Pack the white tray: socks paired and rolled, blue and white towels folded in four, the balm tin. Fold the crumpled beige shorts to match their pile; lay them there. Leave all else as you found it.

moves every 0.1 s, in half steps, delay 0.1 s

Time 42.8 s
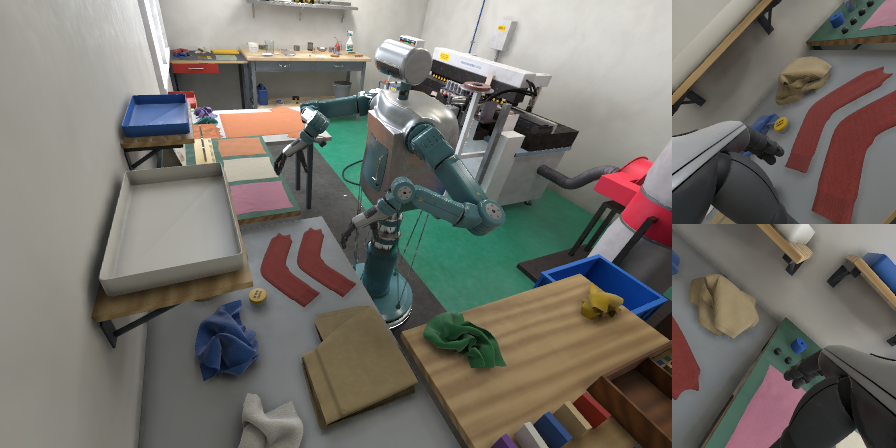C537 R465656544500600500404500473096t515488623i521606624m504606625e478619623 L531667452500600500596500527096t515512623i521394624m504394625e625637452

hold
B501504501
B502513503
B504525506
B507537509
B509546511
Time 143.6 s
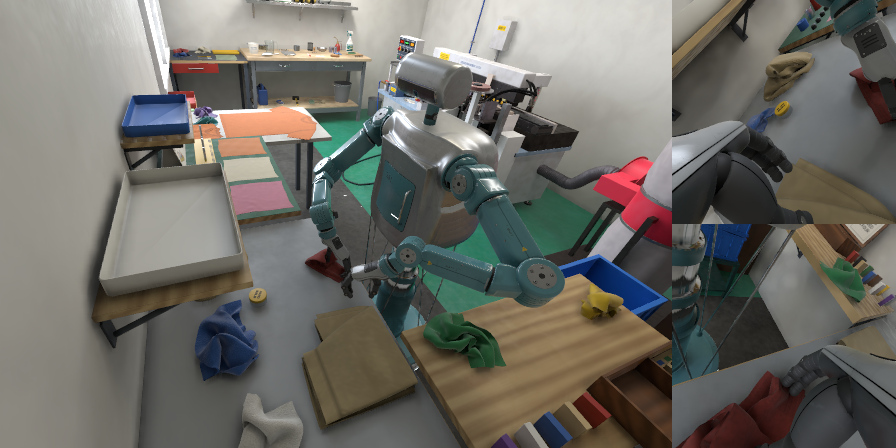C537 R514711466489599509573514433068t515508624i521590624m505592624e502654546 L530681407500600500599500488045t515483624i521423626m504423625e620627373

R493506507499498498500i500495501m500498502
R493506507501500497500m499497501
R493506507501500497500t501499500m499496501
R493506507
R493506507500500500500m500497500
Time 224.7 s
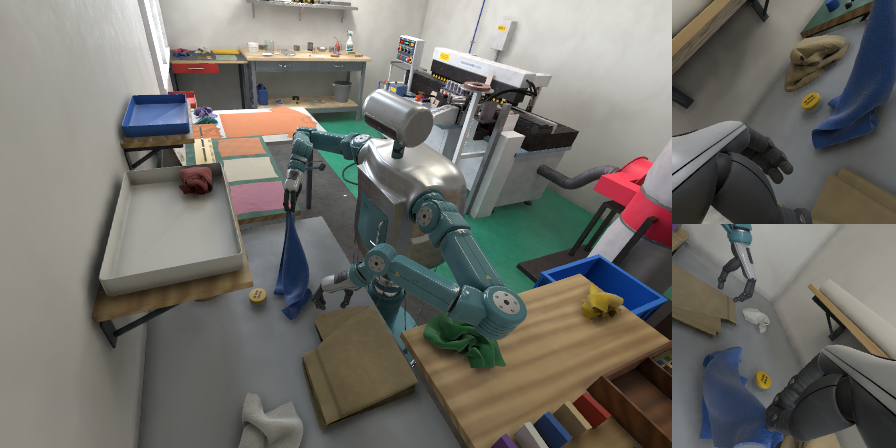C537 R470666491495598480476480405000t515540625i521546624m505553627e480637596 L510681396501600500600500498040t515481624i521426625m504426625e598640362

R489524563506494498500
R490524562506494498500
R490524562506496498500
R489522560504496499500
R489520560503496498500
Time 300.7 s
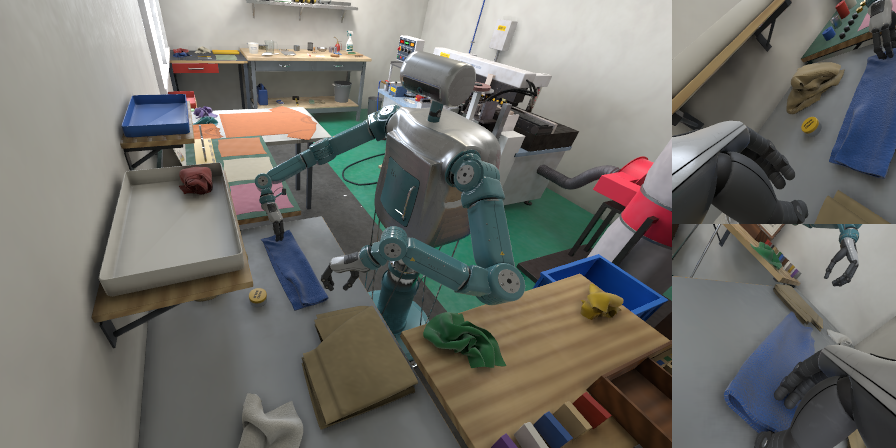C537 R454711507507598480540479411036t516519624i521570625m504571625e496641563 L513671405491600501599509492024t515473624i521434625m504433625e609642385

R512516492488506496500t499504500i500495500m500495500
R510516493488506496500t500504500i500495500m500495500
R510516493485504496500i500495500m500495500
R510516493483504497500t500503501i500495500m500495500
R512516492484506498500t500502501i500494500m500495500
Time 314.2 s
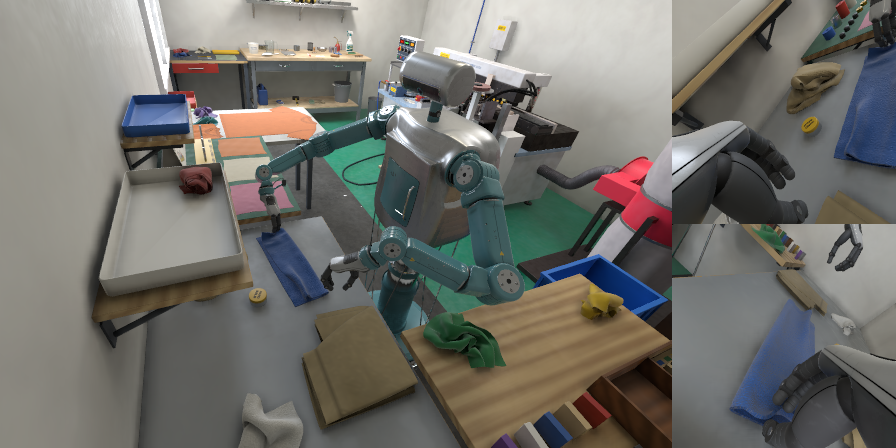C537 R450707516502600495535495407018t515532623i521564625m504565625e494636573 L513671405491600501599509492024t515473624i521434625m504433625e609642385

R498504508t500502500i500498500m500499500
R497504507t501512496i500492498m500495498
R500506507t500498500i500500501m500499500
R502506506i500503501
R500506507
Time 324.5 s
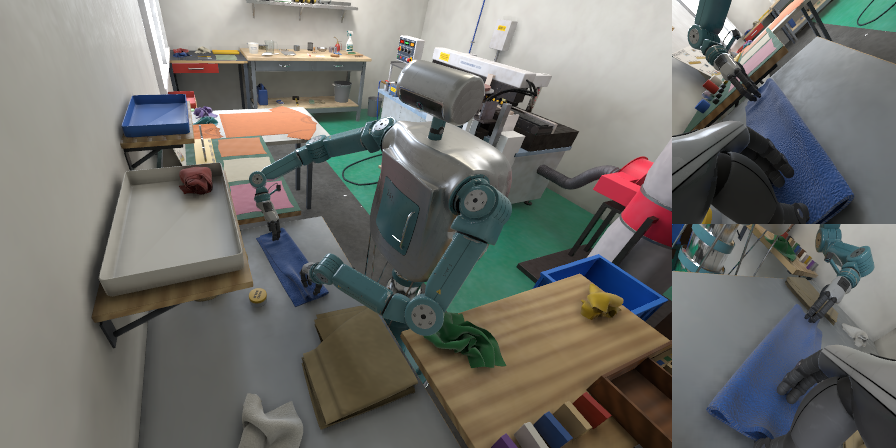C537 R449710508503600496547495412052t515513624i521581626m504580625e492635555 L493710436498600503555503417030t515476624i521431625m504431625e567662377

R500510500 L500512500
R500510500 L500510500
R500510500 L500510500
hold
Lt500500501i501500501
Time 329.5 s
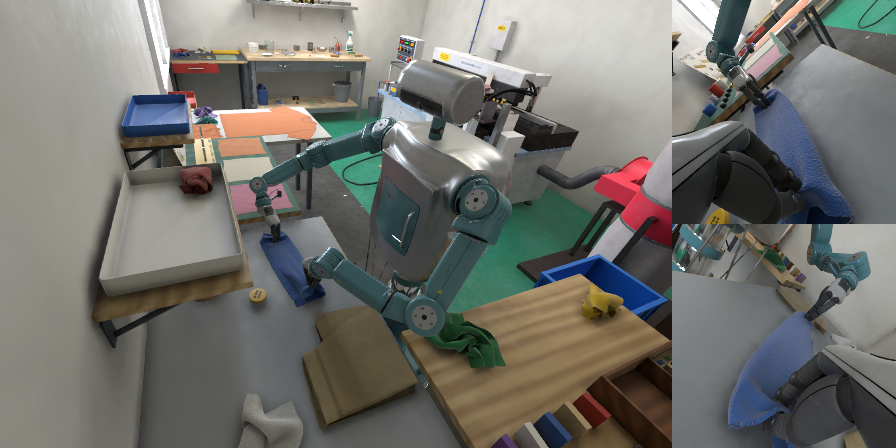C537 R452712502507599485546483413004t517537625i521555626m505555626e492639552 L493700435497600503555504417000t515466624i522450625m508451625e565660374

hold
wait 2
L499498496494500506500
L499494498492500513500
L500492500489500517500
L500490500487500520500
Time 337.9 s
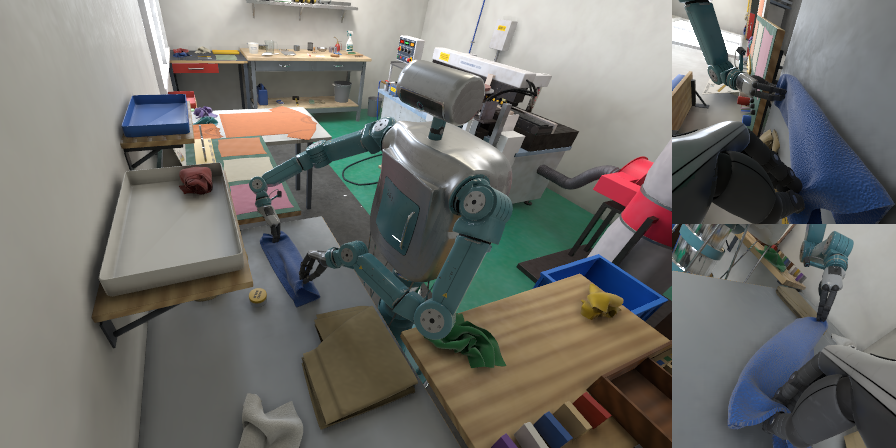C537 R452712502507599485546483413004t517536625i521555626m505556626e492639552 L486697434448581475552507415000t515465624i522451625m508451625e574665376

L489518491494500509500
L493520493
L497524495500500500500
L499526496501498497500
L499526496501498497500
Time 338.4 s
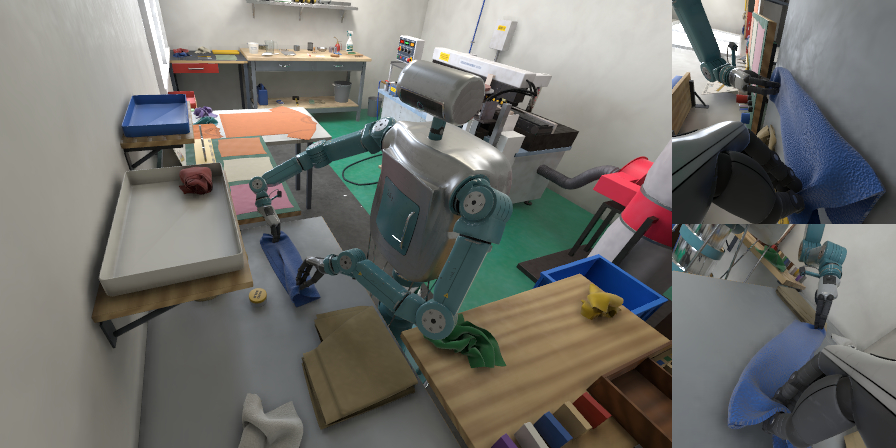C537 R452712502507599485546483413004t517536625i521555626m505556626e492639552 L484702433445579473552508415000t515466624i522451625m508451625e576666377

L499524496501500497500
L499520498502500496500
L501514497504500492500
L504508499506500487500
L507506500507500486500
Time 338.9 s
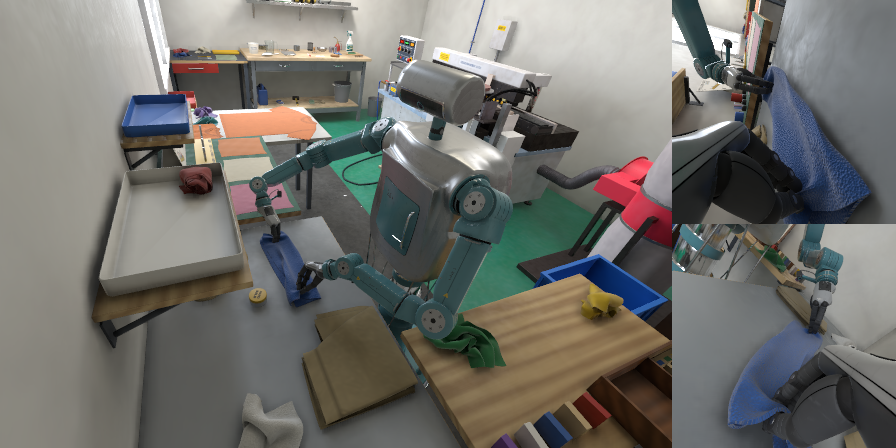C537 R452712502507599485546483413004t517536625i521555626m505556626e492639552 L485707433449583476553508415000t514466624i522451625m508452625e576666377

L509506503507500486500
L512506504507500486500
L513504506507500486500
L513502506507500486500
L513502506507500486500
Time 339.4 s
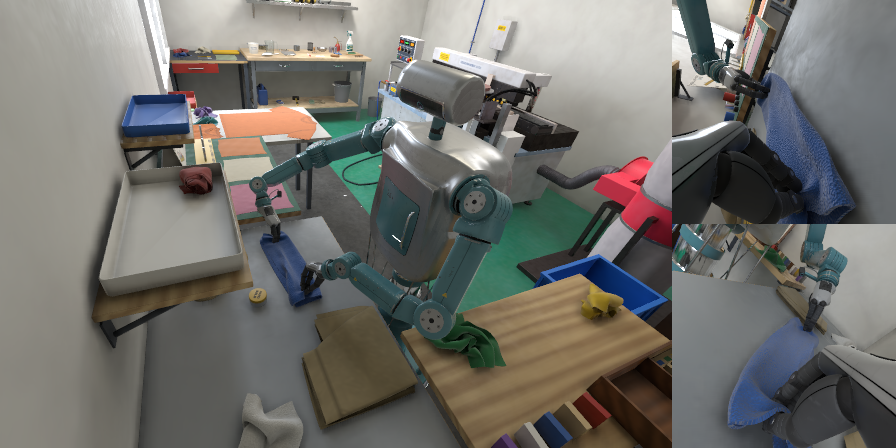C537 R452712502507599485546483413004t517536625i521555626m505556626e492639552 L489708435461591483553507416000t514465624i522451625m508452625e573664376

L513504506509500485500
L512504504509500485500
L509504503507500486500
L509502503507500486500
L511502505507500486500
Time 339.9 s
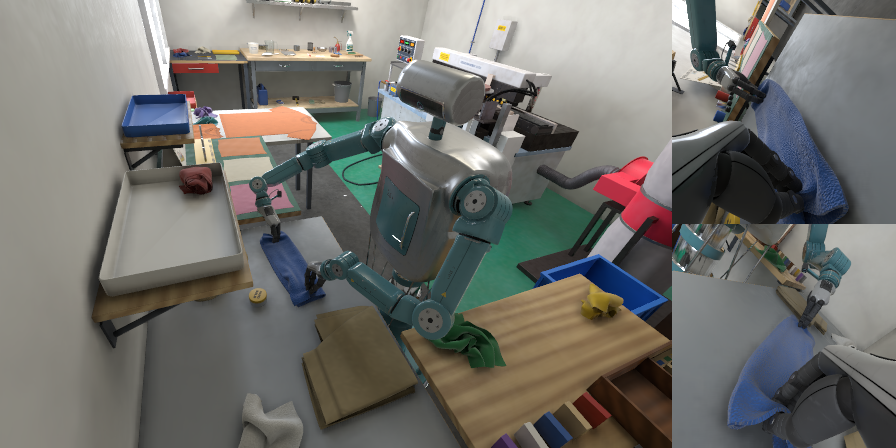C537 R452712502507599485546483413004t517536625i521555626m505556626e492639552 L492709436474596490554506416000t514465624i522451625m508452625e571663374

L512504504509500485500
L512504504509500485500
L509504503507500486500
L506502501503500491500
hold
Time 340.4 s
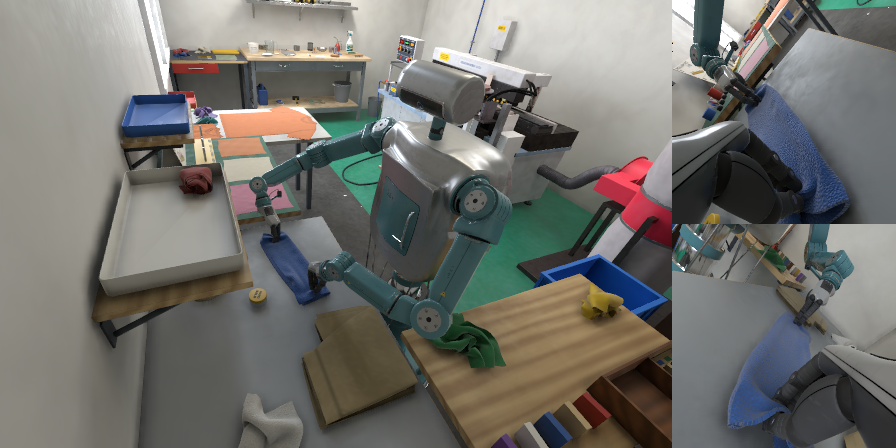C537 R452712502507599485546483413004t517536625i521555626m505556626e492639552 L495710437485599496555505417000t514465624i522451625m508452625e570662374

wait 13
L501502497
L502502496t504472488i497517491m497507496
L504502495t503488496i499501498m497496499
L504502495t502504500i499486501m497484501
L503500493t502509500i499483500m499487500
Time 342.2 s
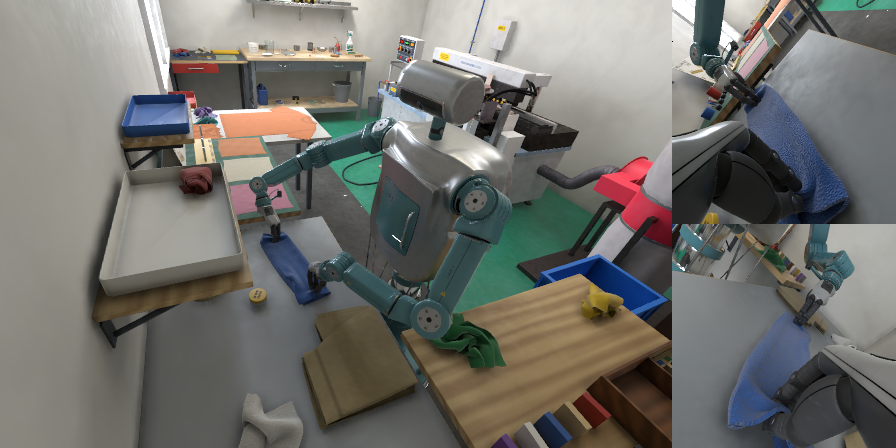C537 R452712502507599485546483413004t517536625i521555626m505556626e492639552 L496710437486599496555505417002t514464624i522448625m505447625e571662373

L503500493t501512501i499483500m499486500
L503498493t500507501i500492500m499493500
L503496493t500502500i500498500m500497500
L503492493
L501488494i500501500m500501500
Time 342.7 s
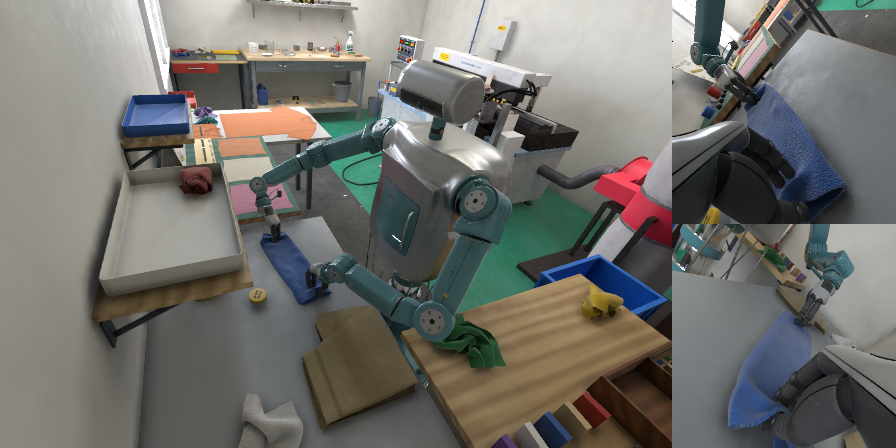C537 R452712502507599485546483413004t517536625i521554626m505556626e492639552 L497709435486599496555505417028t515474625i521432626m504432625e572661372

L502484496
R501508504 L502482496
R502502503 L502476496
R503494501503500501500 L501470497
R503488498503500501500 L501468497
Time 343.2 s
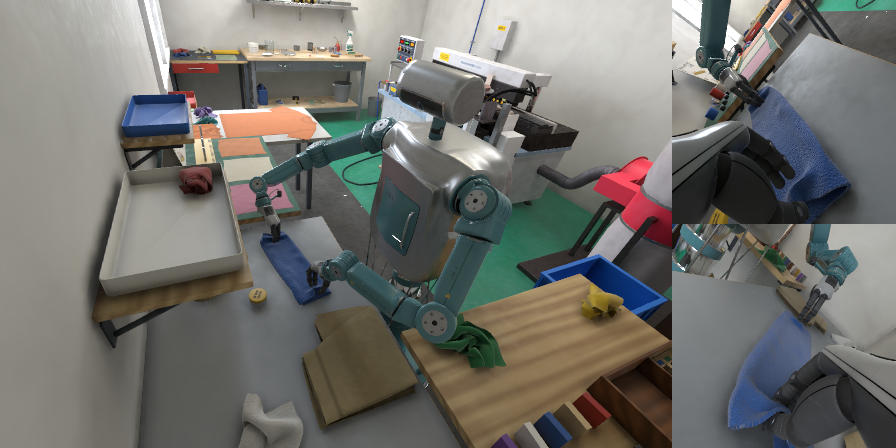C537 R452711502507599485546484413004t517536625i521554626m505556627e493638553 L498704434486599496555505417026t515474624i521432626m504433625e572660369

R504484495503500501500 L501468494
R504482495503500501500 L503468491502496499500
R503480493503500501500e497482514 L506470487505492497500
R503478491504500502500e497482514 L508470483507490496500
R507478488504500502500e500486514 L511470476507490496500
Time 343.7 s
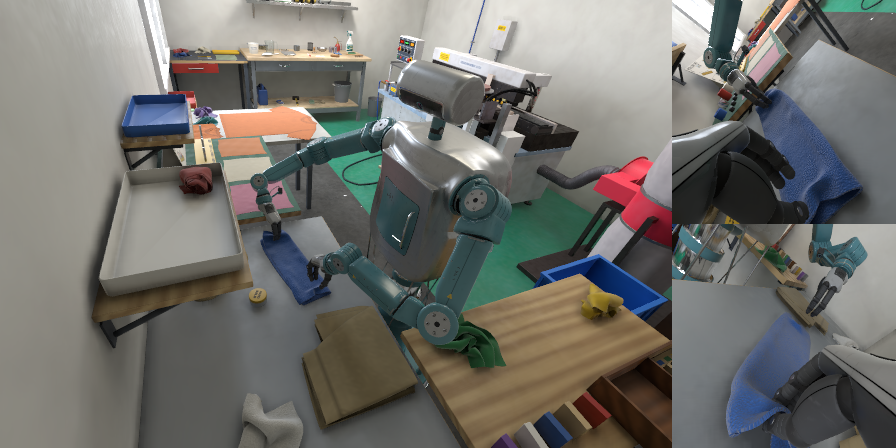C537 R453707501506599488546487412004t517536625i521554626m505556627e493635557 L499695431487599498558506419026t515474624i521432626m504433625e572658366

R507478488504500502500e503488512 L513470470505492497500
R508478487504500502500e501486512 L514470467505492497500
R507478486504500502500 L515468461505490497500
R509478485504500502500 L519468456504490495500
R509476485504500502500 L521468452506492494500
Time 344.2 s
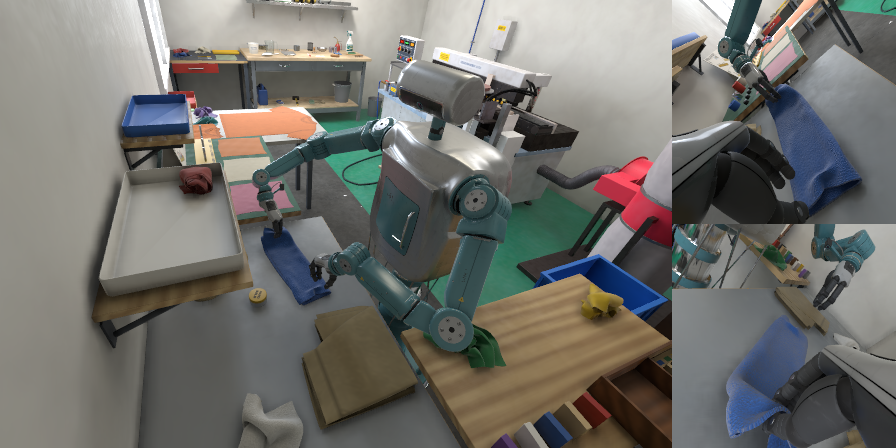C537 R455701498504600492546491412003t517536625i521554626m505555627e493631559 L503687423490600502565508425026t515474624i521432626m504433625e578653359

R509476482506500501500 L522468450507492496500
R510476479506500501500 L522468447505490497500
R511476481504500502500 L521470448505492497500
R508484487 L514482467503496498500
L504494488
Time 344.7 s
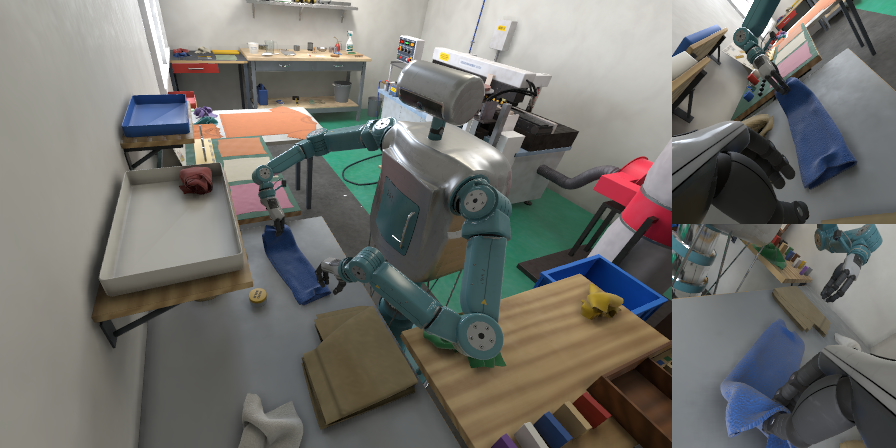C537 R457695493502600496546496412003t517536625i521554626m505555626e492629561 L509678409493600506571509430026t515474624i521432626m504433625e587646350

R500500500500500500500
hold
hold
R512486485508498504500 L505492478500492500500
R521472470514496507500 L508482454500486500500
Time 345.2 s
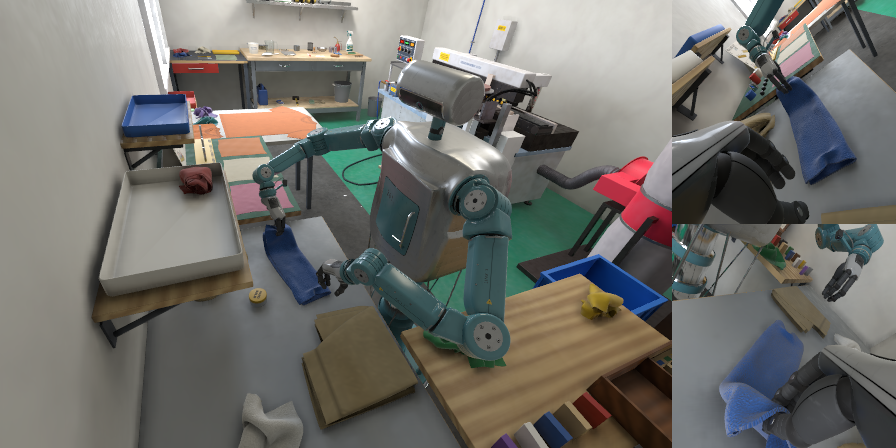C537 R458694493501600497546497411003t517536625i521554626m505555626e492628561 L509678409493600506571509430026t515474624i521432626m504433625e588645349

R526466459517496511500 L510480443500484500500
R527472458515498509500 L509482444500484500500
R526478459517498508500 L506482448500484500500
R526482459517496508500 L506482451500484500500
R527486458515496509500 L507484450500486500500
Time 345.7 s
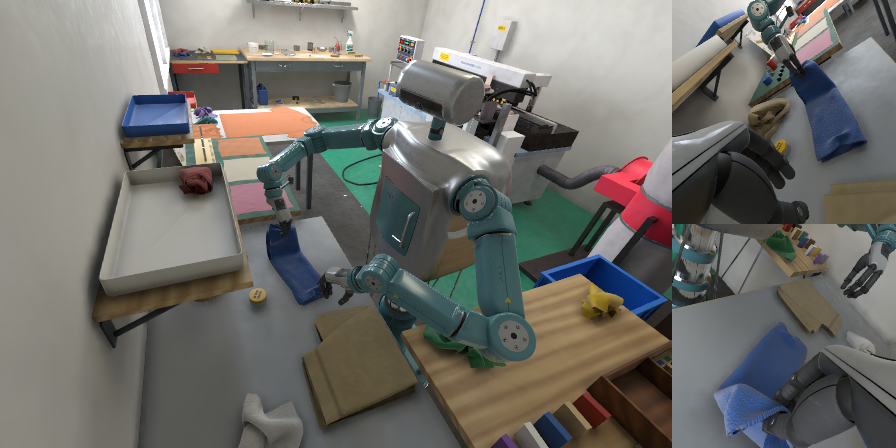C537 R464687483493599513549515414003t517536625i521553626m505555626e488625555 L511673394492600505581509442026t515474624i521432626m504433625e597637344

R529492457515496509500 L506484451500486500500
R530498454518498509500e478494452 L506486451499484498500
R528504452518498509500e478494445 L504488452499484498500
R529510450517500511500 L504490452500484500500
R532514447517500511500t502535483 L502492453500484500500
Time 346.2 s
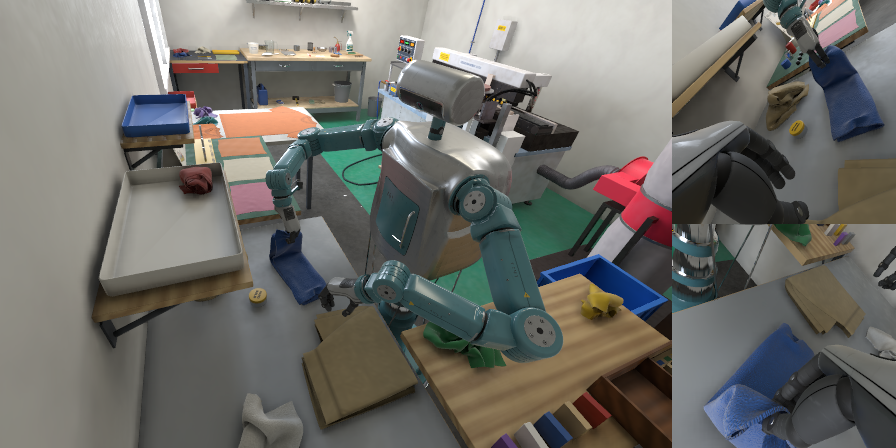C537 R472686471484595528549532419003t517536625i521553626m505554626e483625542 L512669381492600504588509454026t515474624i521432626m504433625e604630341

R533514449518500509500 L503492455500486500500
R530516451519500511500 L502494456500488500500
R527518454518500512500 L502496456500488500500
R526518459517500511500 L500494457500488500500
R522518464514500507500 L501494458500488500500
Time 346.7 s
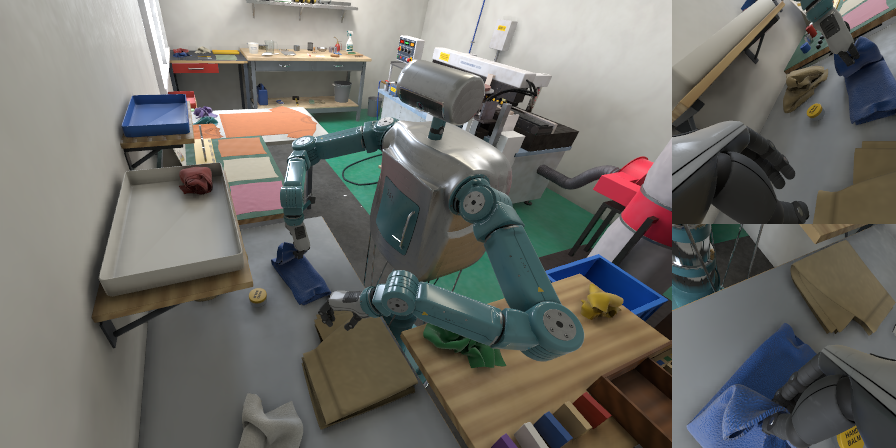C537 R479690459474587543544550425002t517536625i521552626m505554626e481627523 L513667369492600503593509465026t515474624i521432626m504433625e609624340

R521518467512500507500 L500496460500488500500
R520518468510498508500 L500496460500488500500
R518518469509498506500 L498496461500488500500
R517520472511500505500 L498496461498488501500
R518520473511500505500 L498498461498488501500
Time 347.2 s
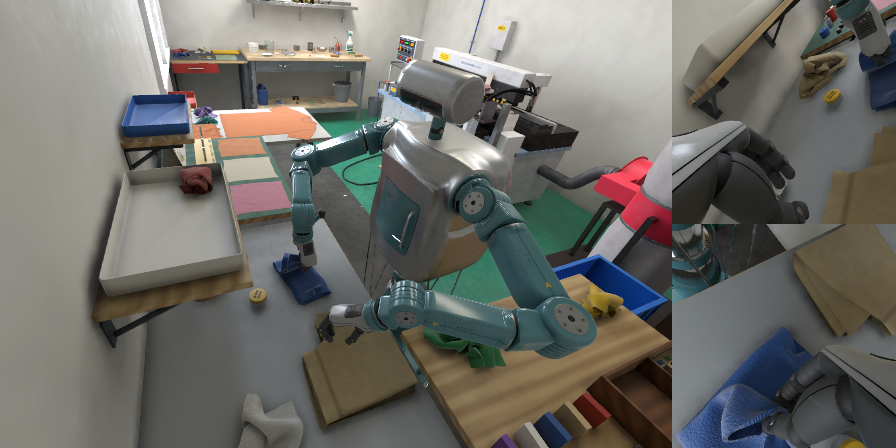C537 R484695451469580552541560432002t517535625i521552626m505553625e483629509 L513666358492600502597509476026t515474624i521432626m504433625e611620339

R517522475509500506500 L497498463500490500500
R515522476509500506500 L497498466500490500500
R513522477509500506500 L496498479
R513522480509500506500 L499500491500496500500
R511524483509500506500
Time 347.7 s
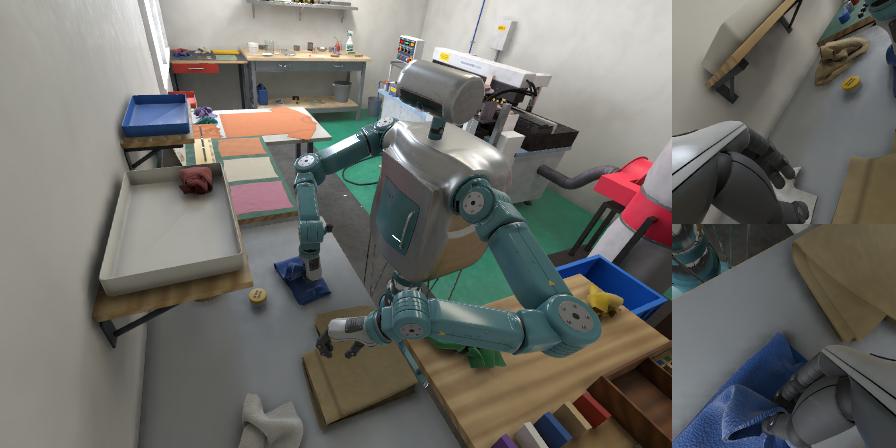C537 R488700444465573559537569437002t517535625i521552626m505553625e487632497 L512666350491600501598509484026t515474624i521432626m504433625e612619339

R510524486509500506500
R506516491508500504500
hold
hold
hold
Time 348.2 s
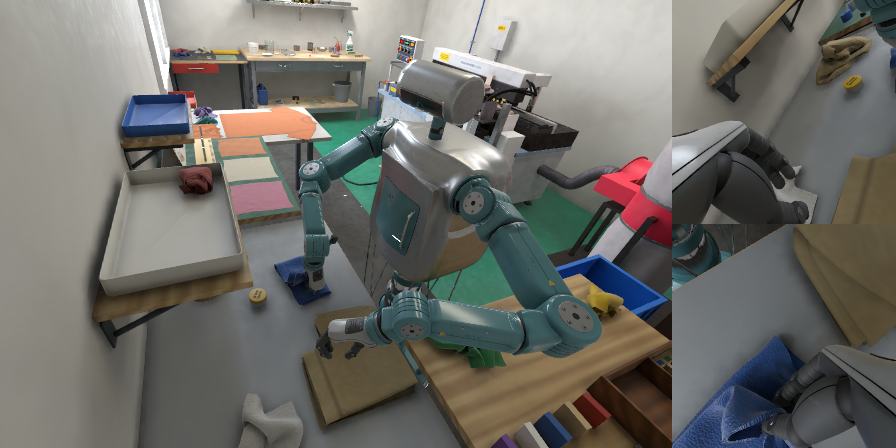C537 R490704442463568563535574442002t517535625i521552626m505553625e491634492 L512666350491600501598509484026t515474624i521432626m504433625e612619339

hold
hold
R503502498501500502500
R507506496504500502500
R508510494508500504500
R507512493509500506500
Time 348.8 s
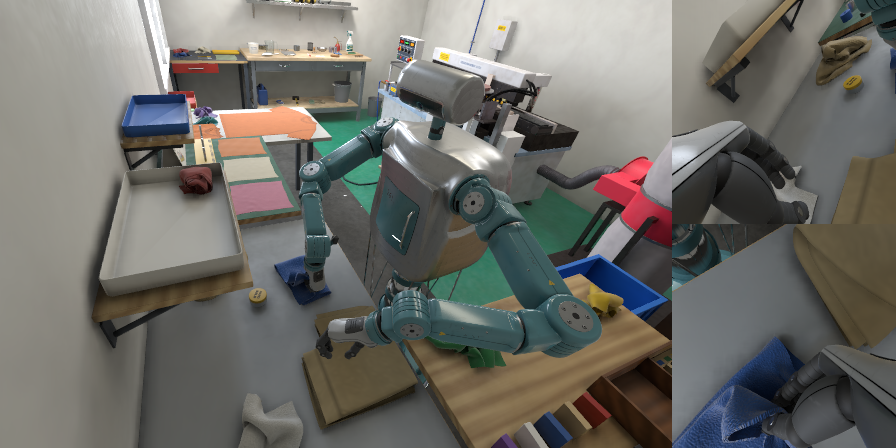C537 R490705442462566564534575443002t517535625i521552626m505553625e492634490 L512666350491600501598509484026t515474624i521432626m504433625e612619339

R509512492508500504500
R508510494507500503500e517516486
hold
R502502499
hold
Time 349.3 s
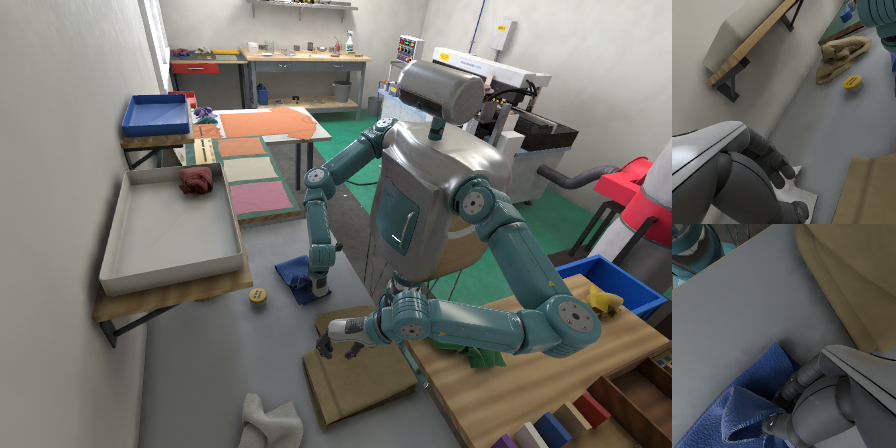C537 R492707441460562568531579447002t517535625i521552626m505553625e495637486 L512666350491600501598509484026t515474624i521432626m504433625e612619339

hold
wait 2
Rt502532485i498481491m499491495
R502500499t500518493i499493496m499499498e506510501
R502502496t499501498i500507499m499508500e510514501
R502502496t499495499i500512500m500511501e509512499
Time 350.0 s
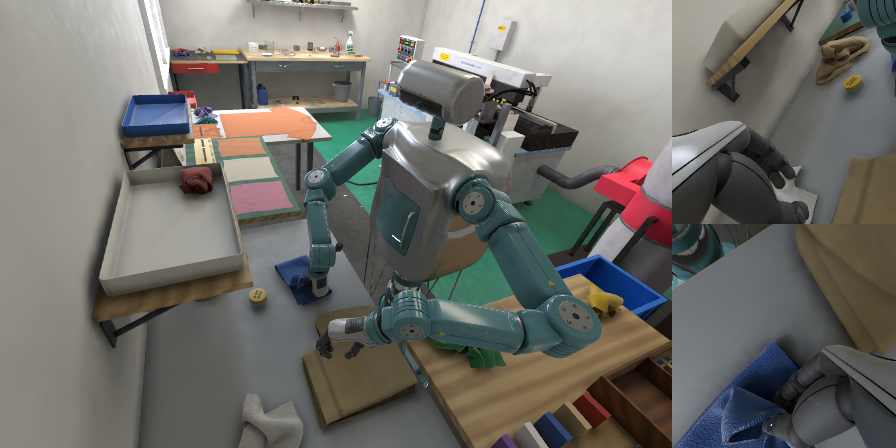C537 R492707440460562568531579447005t516535625i521554625m504556625e496638486 L512666350491600501598509484026t515474624i521432626m504433625e612619339

R504500495t499493500i500512500m500510501
R504500495t499493500m500508500
R504500492497500499500t500497500i500502500
R506500491496500498500
R507498488495498496500t500502500i500501500
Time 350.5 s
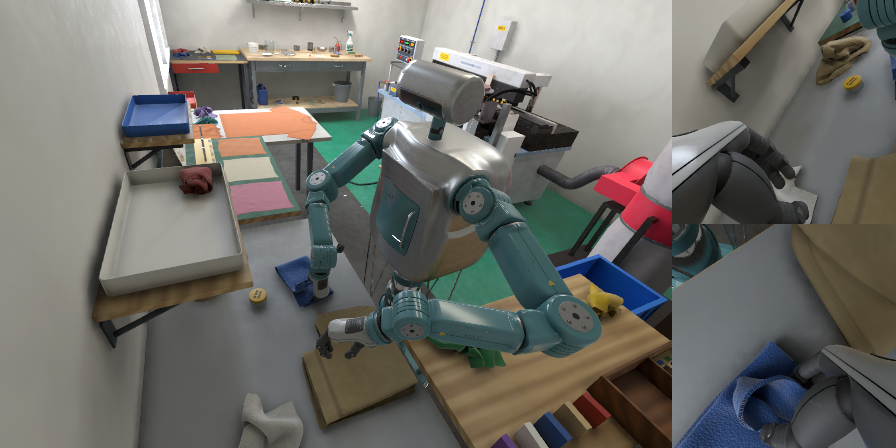C537 R493707438460563567532578446021t515528624i521565625m504565624e497639486 L512666350491600501598509484026t515474624i521432626m504433625e612619339

R507498488495498496500t500506499i500498499m500500501
R507500488493500497500t501510498i500495499m500498500
R508500487493500497500t501513496i500493498m500496499
R507498486491500494500t501509497
R508498487487500492500t500503500i500498500m500499500
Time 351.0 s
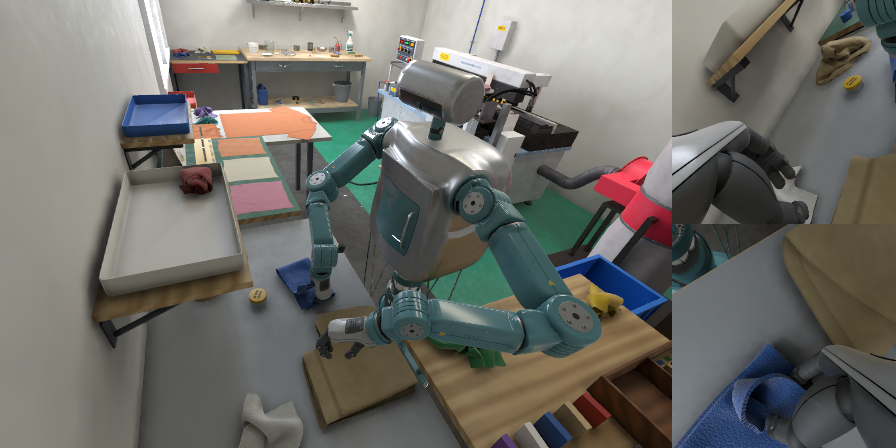C537 R496707435463568563535573441006t516540621i521560623m504562624e497639486 L512666350491600501598509484026t515474624i521432626m504433625e612619339

R507498488486500493500t499498501i500501501
R505498489486500493500i500501501
R507498488486500490500t499497501
R507500488486500490500t500497501i500501500
R508500487485500491500t500497501i500501500
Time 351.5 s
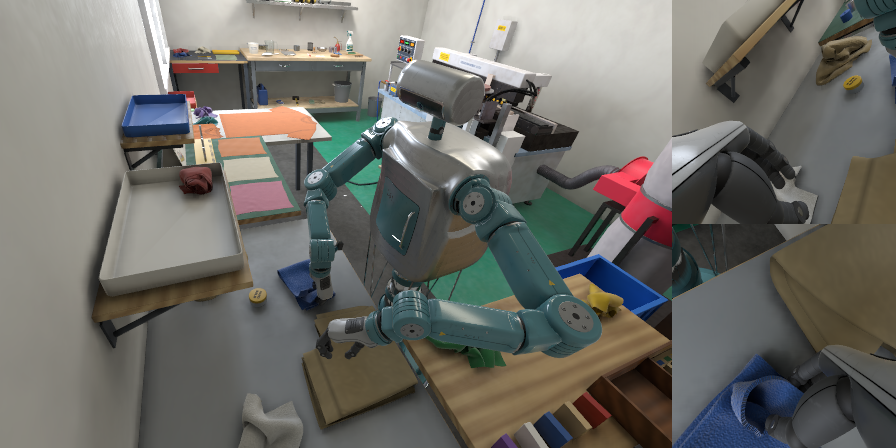C537 R498707431468579553541562432010t515537623i521561625m504562624e496641490 L512666350491600501598509484026t515474624i521432626m504433625e612619339

R508498487486500493500m500500501
R507498488486500493500t500498501i500501501m500501501
R507498488487500492500
R504500492491500494500
Rm500499500
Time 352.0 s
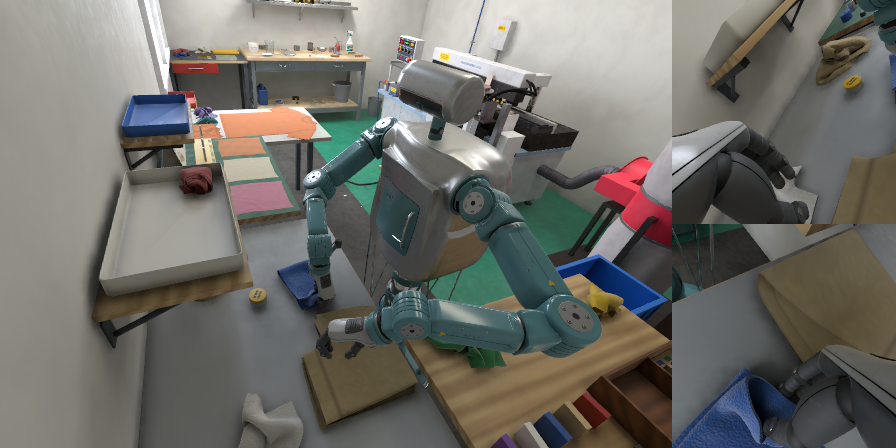C537 R500707428474586543544550426014t515534624i521563626m504563625e495642494 L512666350491600501598509484026t515474624i521432626m504433625e612619339

hold
hold
R502496496495500496500
R506492494488500493500t500497500i500501500m500502500
R506492491486500493500t500495500i500503500m500504500
R506490491487500492500t500494500i500503500m500504500
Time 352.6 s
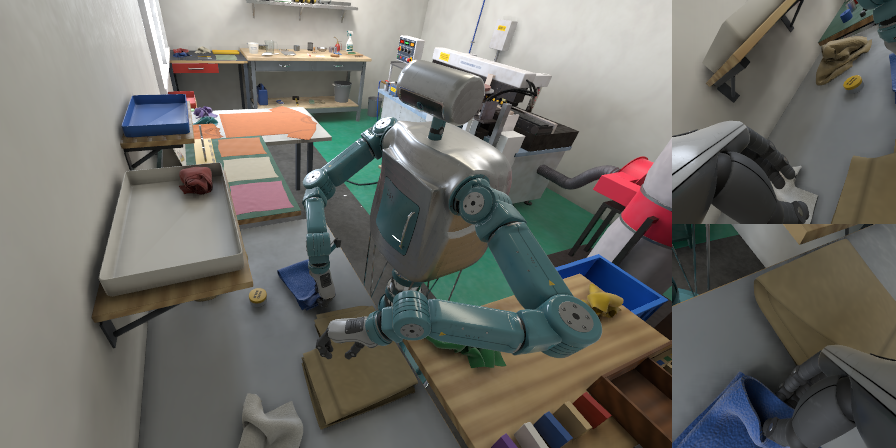C537 R501706427477589538546545423016t515532624i521563626m504563625e494643496 L512666350491600501598509484026t515474624i521432626m504433625e612619339

R504488492487500492500
R504488492486500493500i500501500
R504488492487500492500
R504484492487500492500
R504482492487500492500
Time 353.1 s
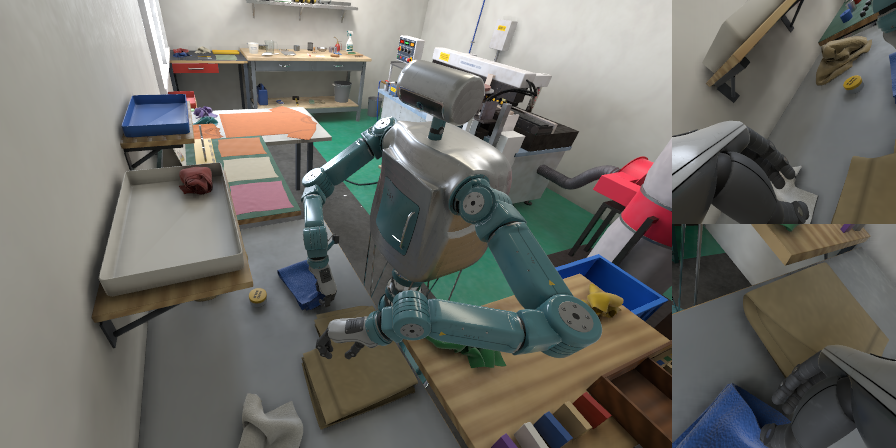C537 R502703424484595527549531419023t515528624i521566626m504566625e493644500 L512666350491600501598509484026t515474624i521432626m504433625e612619339

R503482493486500493500
R504480495486500493500
R502478499487500492500
R499478503487500492500
R497478507487500492500
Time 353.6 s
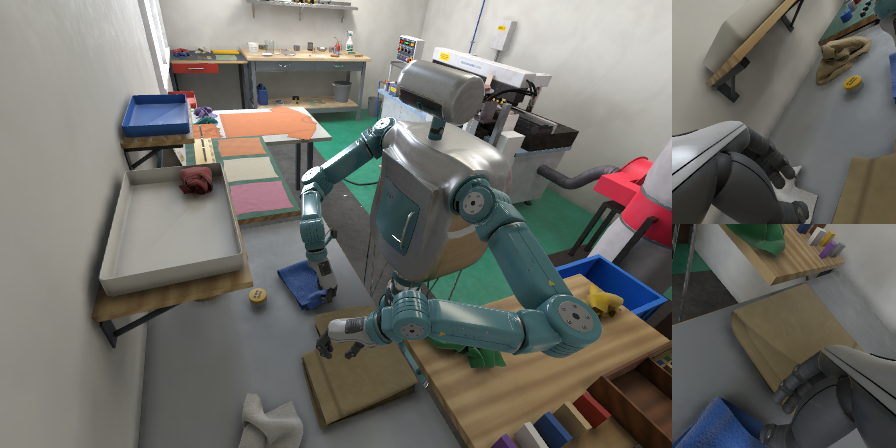C537 R503698422491598515551517416024t515527624i521566626m504566625e492645506 L512666350491600501598509484026t515474624i521432626m504433625e612619339

R491476511487500492500
R487474516487500492500
R484474520486500493500
R485476522487500492500
R491484515492500496500
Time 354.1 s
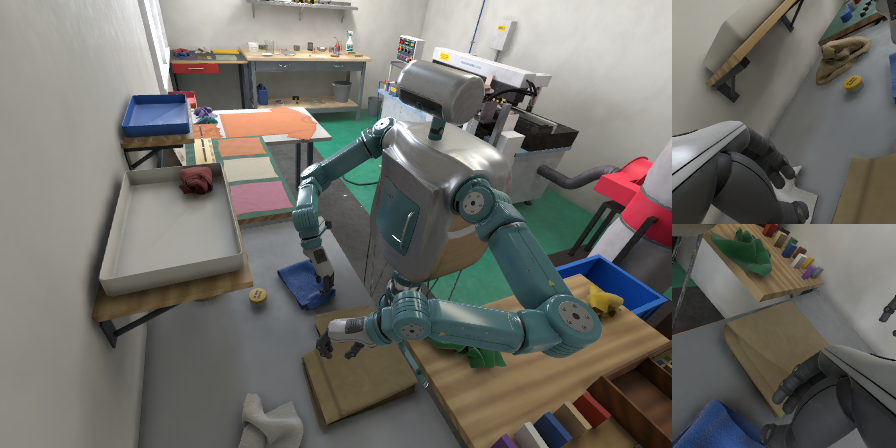C537 R501691426498600502551503414024t515527624i521566626m504566625e490646516 L512666350491600502598509484026t515474624i521432626m504433625e612619339

R496494505
hold
hold
R487502523499500498500t500497500i500503500m500503500
R475504545498502497500t500492500i500508500m500508500
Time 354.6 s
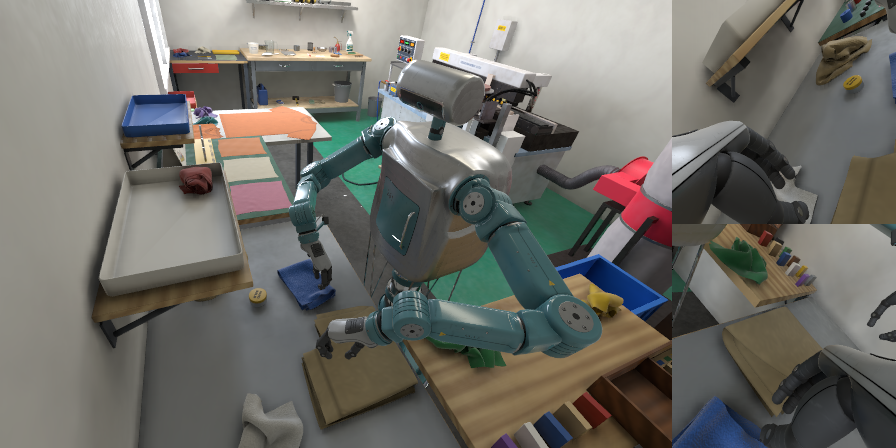C537 R500689427499600500551500414024t515527624i521566626m504566625e490646519 L512666350491600501598509484026t515474624i521432626m504433625e612619339

R469504554496502498500t500489500i500511500m500510500
R469504551t500492500i500508500m500508500e496492553
R472506548498500497500e498492547
R472506545498502497500e503494544 L500500500
R474508544497502499500
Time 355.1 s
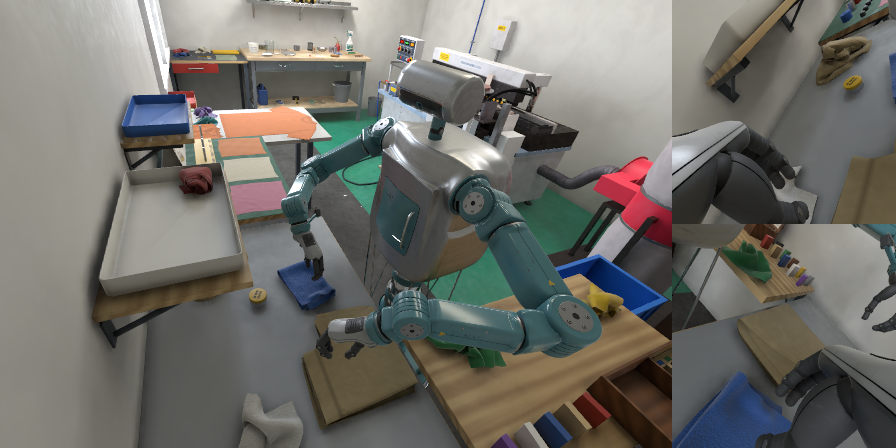C537 R492691441502600497550497414045t515517624i521577626m504577625e490644532 L512666350491600502598509484026t515474624i521432626m504433625e612619339

R475508543497500499500
R478510539
R475510535499500498500
R477510534499500498500
R480510535499500498500
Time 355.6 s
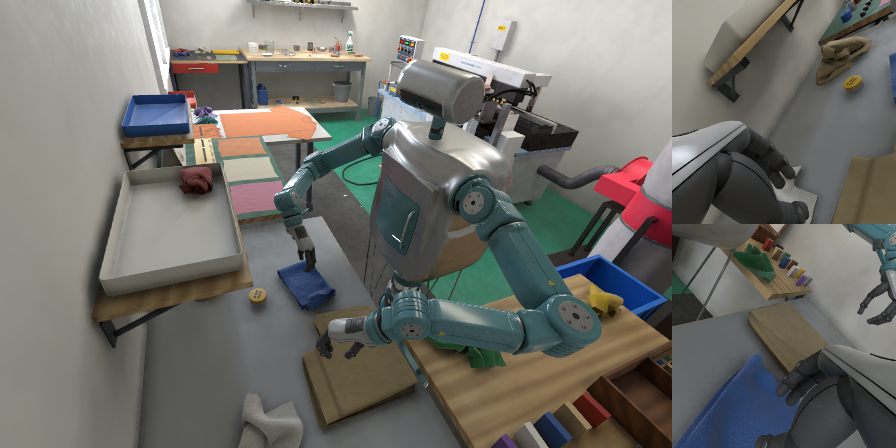C537 R486693450502600495550494414046t515517624i521577626m504577625e491644539 L512666350491600501598509484026t515474624i521432626m504433625e612619339

R480512532
R479514530499498498500
R481514529
R483514528497500499500
R483514525
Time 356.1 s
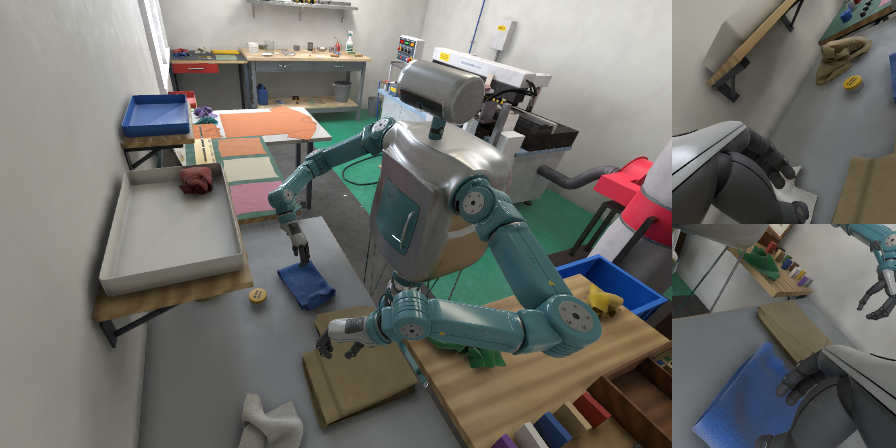C537 R480696459504600494551493414046t515517624i521577626m504577625e493644546 L512666350491600501598509484026t515474624i521432626m504433625e612619339

R485514522
R492510513500498500500
hold
hold
hold
